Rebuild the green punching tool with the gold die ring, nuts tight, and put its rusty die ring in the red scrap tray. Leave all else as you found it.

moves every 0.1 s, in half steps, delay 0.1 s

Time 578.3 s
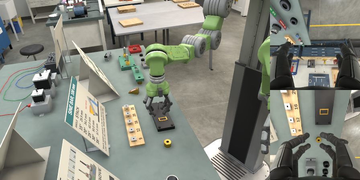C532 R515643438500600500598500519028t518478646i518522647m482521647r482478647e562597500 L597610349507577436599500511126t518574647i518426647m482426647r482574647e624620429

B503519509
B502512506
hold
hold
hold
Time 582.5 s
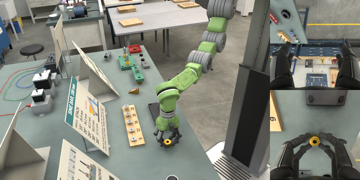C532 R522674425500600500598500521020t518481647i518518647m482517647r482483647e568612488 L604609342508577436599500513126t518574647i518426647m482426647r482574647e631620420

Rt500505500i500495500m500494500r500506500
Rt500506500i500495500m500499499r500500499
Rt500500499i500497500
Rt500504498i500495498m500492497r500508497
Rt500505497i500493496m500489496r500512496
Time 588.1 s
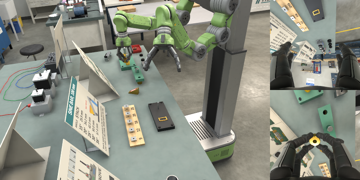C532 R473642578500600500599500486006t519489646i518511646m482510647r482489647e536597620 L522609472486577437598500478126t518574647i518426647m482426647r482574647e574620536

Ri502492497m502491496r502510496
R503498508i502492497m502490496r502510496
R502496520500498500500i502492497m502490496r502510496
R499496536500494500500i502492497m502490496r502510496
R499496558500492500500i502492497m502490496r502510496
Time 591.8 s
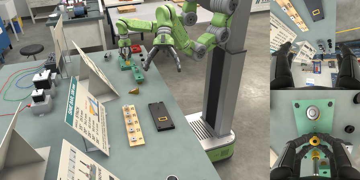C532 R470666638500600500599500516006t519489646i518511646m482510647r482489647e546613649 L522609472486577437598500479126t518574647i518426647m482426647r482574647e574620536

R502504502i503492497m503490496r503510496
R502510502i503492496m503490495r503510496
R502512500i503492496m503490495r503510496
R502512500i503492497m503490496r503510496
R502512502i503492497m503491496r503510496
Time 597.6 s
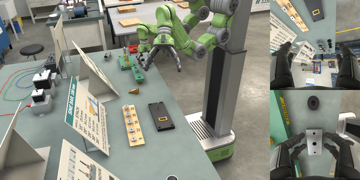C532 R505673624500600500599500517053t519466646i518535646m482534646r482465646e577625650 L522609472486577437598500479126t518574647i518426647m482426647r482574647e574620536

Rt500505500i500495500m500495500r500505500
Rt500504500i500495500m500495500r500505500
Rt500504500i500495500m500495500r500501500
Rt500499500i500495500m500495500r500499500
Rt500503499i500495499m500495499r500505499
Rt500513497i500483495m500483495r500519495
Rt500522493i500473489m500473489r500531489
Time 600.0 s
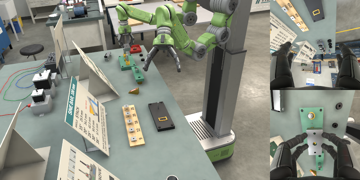C532 R472642640501600500599499517038t519473646i518526646m482526646r482472646e545602649 L522609472486577437598500478126t518574647i518426647m482426647r482574647e574620536

R498556502e500536502 Le496498498
R504564500
R504562500
R502546500
R502526500
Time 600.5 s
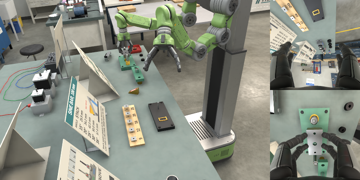C532 R470657641500600501599500517038t519473646i518526646m482526646r482472646e545610650 L522609472486577437598500479126t518574647i518426647m482426647r482574647e574620536

R504510500
R504502500
hold
hold
hold
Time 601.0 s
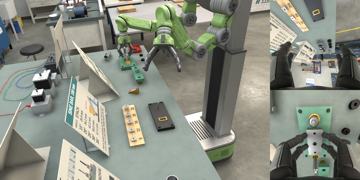C532 R470662641500600501599500517038t519473646i518526646m482526646r482472646e546613650 L522609472486577437598500479126t518574647i518426647m482426647r482574647e574620536

hold
R502498500
R502502500
R504508500
R504512500
R502514500
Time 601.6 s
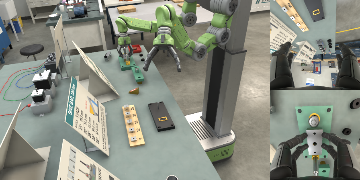C532 R470664641500600500599500517038t519473646i518526646m482526646r482472646e546614650 L522609472486577437598500479126t518574647i518426647m482426647r482574647e574620536

R502512502
R502508502
hold
hold
R502500500t500517495i500476492m500476492r500525492
Rt500506499i500491498m500491498r500509498
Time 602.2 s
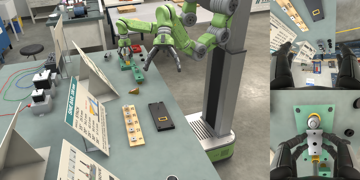C532 R470667641500600500599500517038t519473646i518526646m482526646r482473646e546616650 L522609472486577437598500479126t518574647i518426647m482426647r482574647e574620536

Rt500499500i500501500m500501500r500499500
Rt500499500i500501500m500501500r500499500
Rt500498500i500501500m500501500r500499500
Rt500498500i500501500m500501500r500498500
Rt500494500i500506500m500506500r500495500
Ri500508500m500508500r500494500
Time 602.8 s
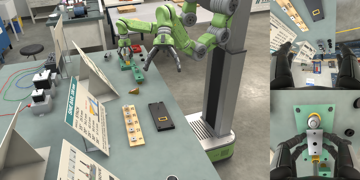C532 R470667640500600500599500517044t519469646i518529646m482529646r482470646e546616650 L522609472486577437598500479126t518574647i518426647m482426647r482574647e574620536

Ri500506500m500506500r500496500
hold
hold
hold
R504486500
R505470493t500499500r500498500
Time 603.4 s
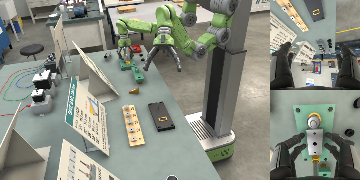C532 R470666640500600500599500517055t519465646i518536646m482536646r482465646e546616650 L522609472486577437598500479126t518574647i518426647m482426647r482574647e574620536

R510446477
R516430458t500498500i500501500m500502500r500498500
R526432431
R532446413500500498500i500502500r500498500
R536466402t500499500
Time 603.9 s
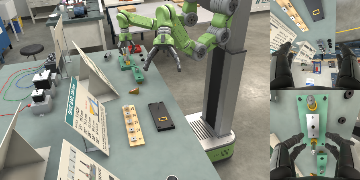C532 R474651629499600500599501517058t519463646i518536646m482537646r482463646e547609646 L522609472486577437598500479126t518574647i518426647m482426647r482574647e574620536

R535486398t500499500i500502500m500502500
R535496398t500499500
R537498398t500498500i500502500r500498500
R537498400
R538500402t500498500i500502500m500502500
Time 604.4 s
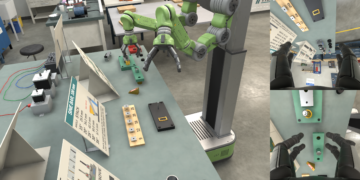C532 R483648601500600501599500517061t519461646i518539646m482539646r482461646e549608635 L522609472486577437598500479126t518574647i518426647m482426647r482574647e574620536

R534508411
R529516423i500502500r500498500
R519528448t500499500
R512536473
R505528490
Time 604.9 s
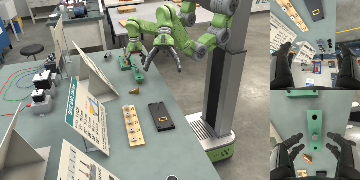C532 R490654580500600501599500517065t519459646i518541646m482540646r482459646e550610625 L522610471486577437598500479126t518574647i518426647m482426647r482574647e574620536

R502514500
R502504504
hold
hold
hold
hold
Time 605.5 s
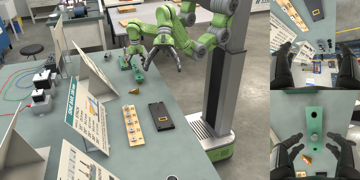C532 R491657579500600500599500517066t519459646i518541646m482540646r482459646e550613625 L522609472486577437598500479126t518574647i518426647m482426647r482574647e574620536

hold
R500498504
hold
R500498504
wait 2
R502512502
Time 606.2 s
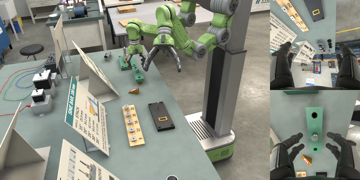C532 R490657579500600500599500517066t519459646i518541646m482540646r482459646e550613625 L522609472486577437598500479126t518574647i518426647m482426647r482574647e574620536

R504526502e502506502
R504542502e504516504 Le500496500
R502552502
R502544502
R500526502
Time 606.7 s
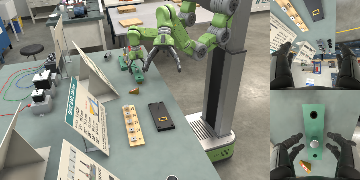C532 R491667579500600501599500517066t519459646i518541646m482540646r482459646e551617626 L522610472486577437598500478126t518574647i518426647m482426647r482574647e575620536

R502514504
hold
hold
hold
Rt500503500i500497500m500497500r500503500
Rt500505500i500495500m500495500r500505500
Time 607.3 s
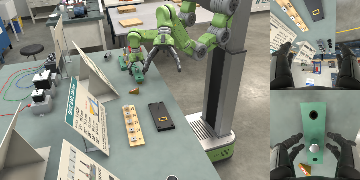C532 R491669579500600500599500517066t519459646i518541646m482540646r482459646e551619626 L522609472486577437598500479126t518574647i518426647m482426647r482574647e575619536

hold
Rt500505500i500495500m500495500r500505500
Rt500505500i500495500m500495500r500505500
Rt500505500i500495500m500495500r500505500
Rt500499500i500495500m500495500r500500501
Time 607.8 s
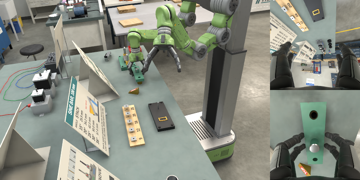C532 R491669579500600500599500517054t519465646i518535646m482534646r482465646e551619626 L522609472486577437598500479126t518574647i518426647m482426647r482574647e575619536

R502498502t500501500i500499500m500499500r500501500
Rt500518495i500476493m500476493r500525493
Rt500535487i500455480m500455480r500548479
Rt500545478i500443465m500443465r500559464
hold
Rr500557465
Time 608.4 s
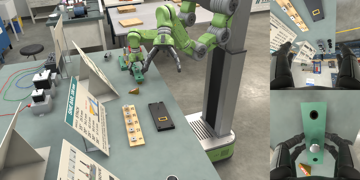C532 R490670579500600500599500517047t519468645i518531646m482531646r482468646e551619626 L522609472486577437598500479126t518574647i518426647m482426647r482574647e575619536

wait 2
R502484502
R502470504
R497440510
R492410523
R486386545
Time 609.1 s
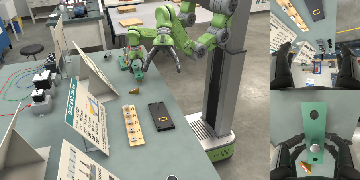C532 R490664581501600501599499517047t519469645i518531646m482531646r482468646e551617626 L521610471486577437598500479126t518574647i518426647m482426647r482574647e575619536

R480384566
R473390579e487428529 Le496502498
R471406585
R469424585e487442531 Le496502498
R471444585e487462531 Le496504498
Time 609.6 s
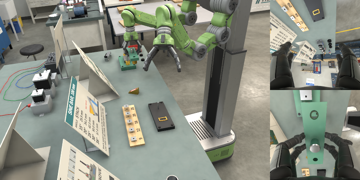C532 R484640600500600500599500517046t519469645i518531646m482531646r482468646e549602633 L522609472486577437598500479126t518574647i518426647m482426647r482574647e575620536

R471464585e487476531 Le496504498
R473478585e487484531 Le496504498
R473484585e487488529
R473484585e485488529 Le496500498
R475484583e484486527 Le496502498
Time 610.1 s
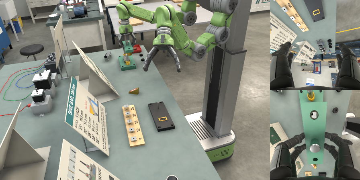C532 R475636625500600500599500517046t519469645i518531646m482531646r482468646e546597644 L522609472486577437598500478126t518574647i518426647m482426647r482574647e574620536

R478486574e482490526
R483484556e484490520
R491486535e487492511
R499490514e492496505
R504494502e496500500
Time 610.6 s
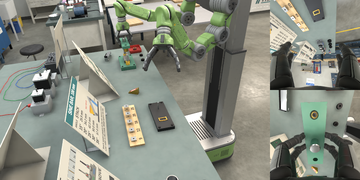C532 R470636638500600500599500517046t519469645i518531646m482531646r482468646e543596648 L521609472486577437598500479126t518574647i518426647m482426647r482574647e574620536

R506494497e496500500
R504492500e496498500
R504490500e496496500
Re498492500
Re498492498
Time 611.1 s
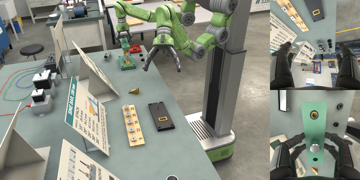C532 R470638638500600500599500517046t519469645i518531646m482531646r482468646e544598648 L522609472486577437598500479126t518574647i518426647m482426647r482574647e574621536

Re498492500
Re494494501
Re494494501
Re496492500
hold
R504490500
R504492500
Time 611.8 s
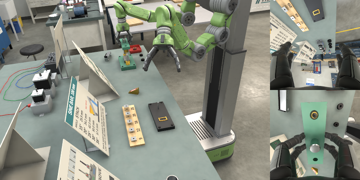C532 R470637638500600500599500517046t519469645i518531646m482531646r482468646e544597648 L522609472486577437598500479126t518574647i518426647m482426647r482574647e574620536

R506500497e498502500
R506510497e502508500
R504520500e500518500 Le500496502
R504522502e500518500
R504522500e502516500
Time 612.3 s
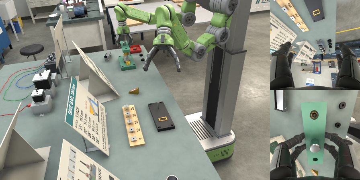C532 R470643638500600500599500517046t519469645i518531646m482531646r482468646e544601648 L522609472486577437598500479126t518574647i518426647m482426647r482574647e574620536

R504524500
R504524500
R504522500
R504516500
R504506500
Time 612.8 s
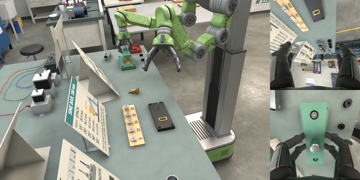C532 R470653638501600500599499517046t519469645i518531646m482531646r482469646e545607649 L522609472486577437598500479126t518574647i518426647m482426647r482574647e574620536

R504498500
hold
R504490500
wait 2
R504500500t500523493i500467488m500467488r500533488
Rt500499500i500499500m500499500r500501500
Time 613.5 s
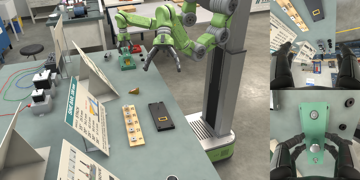C532 R470655638500600500599500517046t519469645i518531646m482531646r482469646e545609649 L522609472486577437598500479126t518574647i518426647m482426647r482574647e574620536

Ri500501500m500501500r500499500
Rt500499500i500501500m500501500r500499500
Rt500499500i500501500m500501500r500499500
Rt500498500i500501500m500501500r500499500
Rt500493500i500507500m500507500r500493500
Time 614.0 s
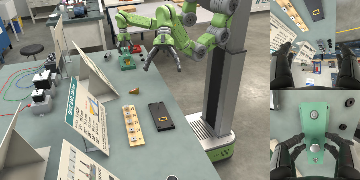C532 R470655638500600500599500517053t519465646i518534646m482534646r482465646e545609649 L522609472486577437598500479126t518574647i518426647m482426647r482574647e574620536

Ri500508500m500508500r500493500
Ri500506500m500506500r500495500
Rt500499501
hold
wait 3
R504498500
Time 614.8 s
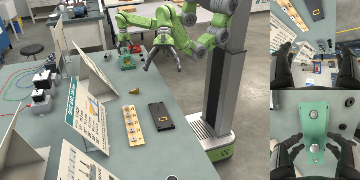C532 R470655638500600500599500517066t519459647i518541646m482541646r482459646e545609649 L522609472486577437598500479126t518574647i518426647m482426647r482574647e574620536

hold
hold
hold
R502488502
R502474502i500499500m500499500r500501500
R504454502500504500500t500506500i500492500m500492500r500508500
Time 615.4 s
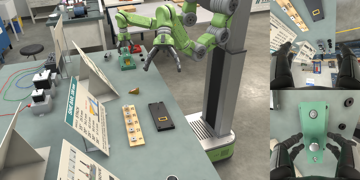C532 R470654638500600500599500517066t519459647i518541646m482541646r482459646e545608649 L522609472486577437598500479126t518574647i518426647m482426647r482574647e574620536

R510440501500510500500t500502500i500498500m500498500r500502500
R524442504500524500500t500507499i500490499m500490499r500510499
R537456507500540500500t500519496i500474494m500474494r500526494
R551476510500558500500t500503500i500497500m500497500r500503500
R561494513500570498500t500511498i500486497m500486497r500514497
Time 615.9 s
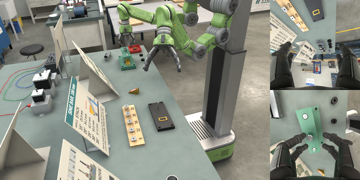C532 R476641639499600500600501493034t519474645i518523644m482523644r482477644e548602649 L522609472486577437598500479126t518574647i518426647m482426647r482574647e574620536

R566514516500576498500t500494502i500510503m500510503r500490503
R566532518500578498500t500499501i500504502m500504502r500495502
R562558519500574498500
R556578517500564498500t500502501i500499501m500499501r500500501
R543586514500546498500t500507499i500490498m500490498r500511498e549554508
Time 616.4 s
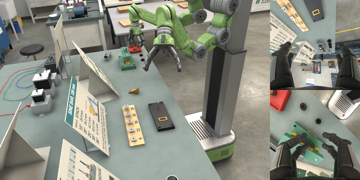C532 R493649643499600500572501431041t519471647i518528646m482528647r482471647e563612652 L522609472486577437598500479126t518574647i518426647m482426647r482574647e574620536

R529582509500530498500t500502500i500498500m500498500r500502500
R514564505e518526502
R504542502500504500500
R502524500
R502510502
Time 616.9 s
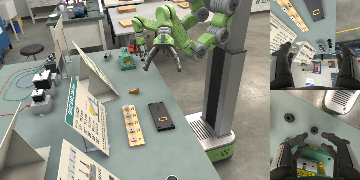C532 R498667644500600500558500418036t519474647i518526646m482526646r482474647e572623653 L522609472486577437598500479126t518574647i518426647m482426647r482574647e574620536

hold
hold
hold
R502508502
R500518504
R500530504
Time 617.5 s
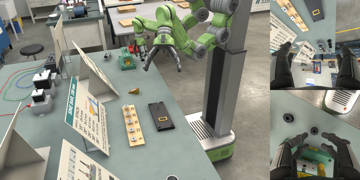C532 R498668645500600500558500418036t519474647i518526646m482526647r482474647e572625653 L522609472486577437598500479126t518574647i518426647m482426647r482574647e574620536

R500538502
R502532500
R502520500
R502508502
hold
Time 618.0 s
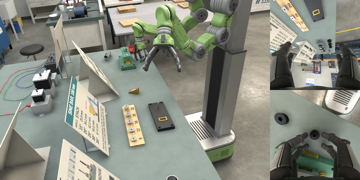C532 R497676645500600500558500419036t519474647i518526646m482526647r482474647e573629653 L522609472486577437598500479126t518574647i518426647m482426647r482574647e574620536

hold
hold
Rt500506500i500495500m500495500r500506500
Rt500511500i500489500m500489500r500511500
Rt500504499i500495499m500495499r500506499
Rt500501500i500499500m500499500r500502500
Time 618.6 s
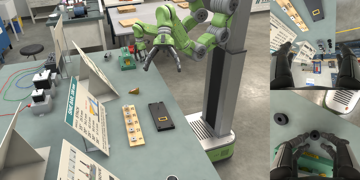C532 R498677645500600500558500419027t519479647i518522647m482522647r482478647e573629653 L522609472486577437598500479126t518574647i518426647m482426647r482574647e574620536

Rm500497500r500504500
Rt500505499i500493499m500494499r500506499
Rt500511496i500485495m500486495r500513495
Rt500515494i500479492m500482492r500518492
hold
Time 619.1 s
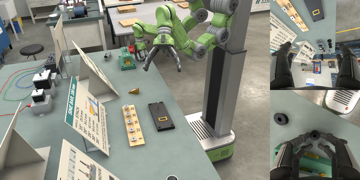C532 R498677645500600500558500419023t519481646i518520647m482513645r482487645e573629653 L522609472486577437598500479126t518574647i518426647m482426647r482574647e574620536

Rt500514495i500479492m500491497
hold
Rm500493497r500507497
hold
R502492500
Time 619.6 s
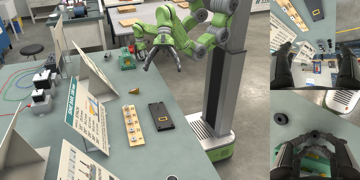C532 R498677645500600500558500419021t519481646i518519646m482506642r482494642e573629653 L522609472486577437598500479126t518574647i518426647m482426647r482574647e574620536

R502482500500498500500
R499464494500488500500
R495442488500472500500
R490420479500450500500
R485406469500428498500
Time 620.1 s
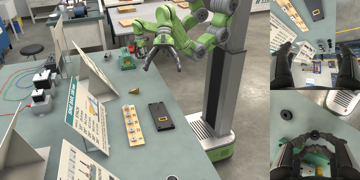C532 R497669644500600500566501425021t519481646i518519646m482506642r482494642e572625653 L522609472486577437598500479126t518574647i518426647m482426647r482574647e574620536

R483406465500414498500e461436487
R481418464500406500500e463450485 Le500500500
R481438466500402500500
R483462467500402500500e469474487
R483480471500402500500e471490487
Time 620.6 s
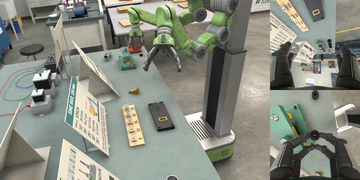C532 R492647634500600500600500496021t519481646i518519646m482506642r482494642e563609649 L522609472486577437598500479126t518574647i518426647m482426647r482574647e574620536

R482492474500400500500e473494488
R482496476498400500500
R480500480498402500500
R476498482500402502500e475490488
R474498482500402502500e471492489
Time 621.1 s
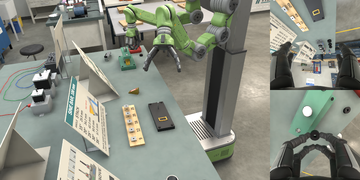C532 R486645627501600500562499578021t519481646i518519646m482506642r482494642e557605646 L522609472486577437598500479126t518574647i518426647m482426647r482574647e574620536

R475498484498406500500e475484490 Le498502500
R475498486498416500500
R479498490498432502500
R485498493500454502500
R494500497500474502500
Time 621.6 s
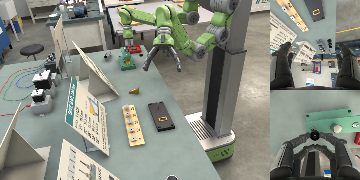C532 R479645622501600500485500599021t519481646i518519646m482506642r482494642e550601643 L522609472486577437598500479126t518574647i518426647m482426647r482574647e574620536

R500506500
R502510502
R502508502
R502504502
hold
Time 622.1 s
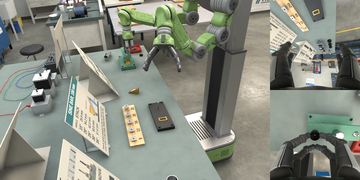C532 R478646622500600500474500597021t519481646i518519646m482506642r482494642e550602643 L522609472486577437598500479126t518574647i518426647m482426647r482574647e574620536

hold
hold
R498498502
R496500502
R498502502
R500506502
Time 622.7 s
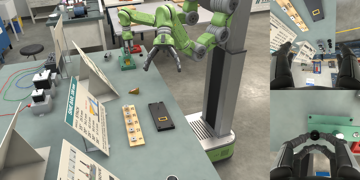C532 R477647622500600500474500597021t519481646i518519646m482506642r482494642e549602643 L522609472486577437598500479126t518574647i518426647m482426647r482574647e574620536

R502508500
R504508500
R504506502
hold
hold
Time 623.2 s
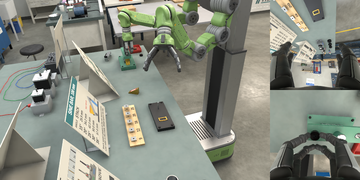C532 R477649622500600500474500597021t519481646i518519646m482506642r482494642e549603643 L522609472486577437598500479126t518574647i518426647m482426647r482574647e574620536

hold
hold
R502500498500524500500t500516494i500477490m500491495r500510495
R501500494500552500500t500517493i500475489m500489494r500512494
R499500490500580500500
R497500488500602500500m500489495
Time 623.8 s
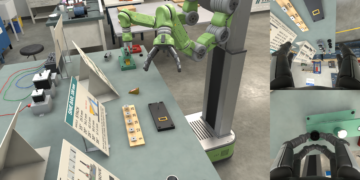C532 R477649621500600500501500600021t519482646i518519646m482506642r482494642e549604643 L522609472486577437598500479126t518574647i518426647m482426647r482574647e574620536

R495500488500612500500
R491500491500614502500
R489498493500614502500e481510494
R488498495500614500500e481500494
R486500499498614500500e482496496
